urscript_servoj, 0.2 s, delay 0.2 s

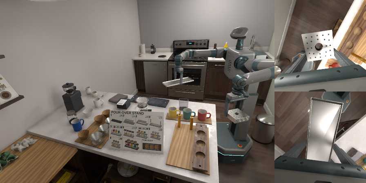R joints 92 6 -86 74 -89 95 -136, 659 53 183, 0 0 -100, -41 91 0, 117. L joints 40 112 -51 102 105 -78 -76, 326 712 194, 0 0 -100, 95 33 0, 108. Torso joints 791. Base. Camera 837 1758 923, 16 -88 -45, -99 -13 -10
servoj([1.6088, 0.1013, -1.4977, 1.2830, -1.5567, 1.6504, -2.3760]) # right
rq_move(21) # right
servoj([0.6981, 1.9600, -0.8893, 1.7846, 1.8314, -1.3643, -1.3328]) # left
rq_move(40) # left
set_torso([0.791])
set_base([0.000, 0.000, 0.0000])

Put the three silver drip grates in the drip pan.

servoj([1.6106, 0.1001, -1.4972, 1.2853, -1.5560, 1.6518, -2.3724]) # right
rq_move(42) # right
servoj([0.6984, 1.9625, -0.8902, 1.7848, 1.8302, -1.3642, -1.3342]) # left
rq_move(61) # left
set_base([0.097, -0.071, 0.1110])
